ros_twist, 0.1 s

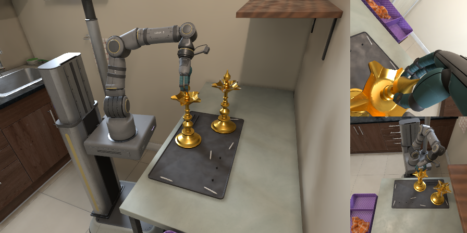R 392 -1 278, 1 0 -100, -10 -99 0, 24, tips 13 22 104, 20 58 105, 5 58 105. Base. Camera 543 -799 660, -21 81 -54, 98 21 -6

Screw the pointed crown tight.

twist: {linear: {x: 0.003, y: 0.006, z: -0.007}, angular: {x: 0.01, y: 0.02, z: -0.79}}
gripper: {position: 0.009}
thumb: {thumb_x: 0.000, thumb_y: 0.000, thumb_z: 0.000}
index: {index_x: 0.000, index_y: 0.000, index_z: 0.000}
middle: {middle_x: 0.000, middle_y: 0.000, middle_z: 0.000}
cmd_vel: {linear: {x: 0.000, y: 0.000}, angular: {z: 0.00}}
